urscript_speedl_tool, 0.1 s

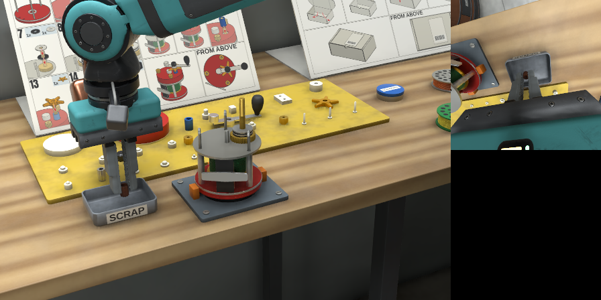R -154 474 847, 0 100 0, -91 0 -42, 11. Base. Camera 515, -1 45 89, 100 3 0

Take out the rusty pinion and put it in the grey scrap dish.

speedl(in_tool([0.000, 0.000, 0.020, 0.00, 0.00, 0.00]), a=5)
rq_move(235)
set_base([0.000, 0.000, 0.00])
